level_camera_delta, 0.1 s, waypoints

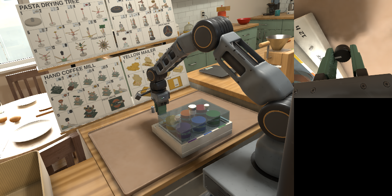R 3 476 902, -1 100 0, -34 -1 94, 29. Base. Camera 552, -5 41 91, 99 13 0

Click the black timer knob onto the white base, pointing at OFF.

R501498491499474499491 B500500500
